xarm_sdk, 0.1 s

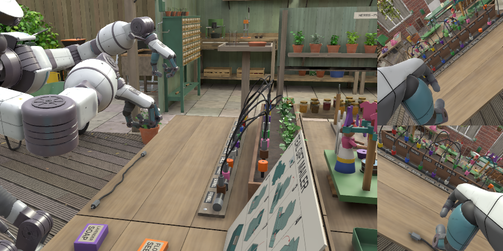R 595 166 117, 0 12 -99, 100 4 0, 9, tips 24 37 133, 26 79 135, 9 54 93. L 552 571 235, -1 0 -100, -99 17 1, 9, tips 24 -37 133, 26 -80 135, 9 -54 93. Base. Camera 1051 -1026 499, -23 93 -28, 97 23 -1
right.set_servo_cartesian([595.1, 165.5, 116.9, 179.7, -6.6, 92.6])
right.set_gripper_position(64)
right.move_thumb(24.0, 37.3, 132.9)
right.move_index(26.2, 79.4, 135.4)
right.move_middle(8.7, 54.0, 92.7)
left.set_servo_cartesian([552.4, 570.6, 234.6, 179.5, -0.3, -99.5])
left.set_gripper_position(68)
left.move_thumb(24.2, -37.1, 133.4)
left.move_index(26.0, -79.5, 135.2)
left.move_middle(8.7, -54.4, 92.7)
base.move(0.0, 0.0, 0.0)

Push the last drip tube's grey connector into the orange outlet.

right.set_servo_cartesian([581.4, 166.8, 75.7, 179.8, -11.6, 89.1])
right.set_gripper_position(65)
right.move_thumb(24.0, 36.7, 133.1)
right.move_index(26.1, 79.7, 135.8)
right.move_middle(8.7, 54.6, 92.7)
left.set_servo_cartesian([552.6, 570.9, 234.9, 179.5, -0.1, -99.6])
left.move_thumb(24.3, -37.1, 133.3)
left.move_index(25.8, -79.3, 135.0)
left.move_middle(8.7, -54.5, 92.9)
